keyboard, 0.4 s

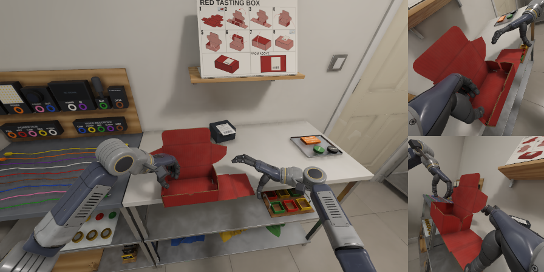R 157 520 423, -71 70 0, -56 -57 61, 96, tips 15 -36 106, 21 130 107, 4 130 108, -13 130 104, -31 125 83. L -115 457 372, 10 99 0, -47 5 -88, 30, tips 15 -24 124, 21 -69 125, 4 -69 125, -13 -70 122, -28 -72 109. Base. Head -7 36. Camera 1396, 0 58 81, 100 0 0

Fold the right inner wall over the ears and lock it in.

R> d1 s1 L> a1 s2
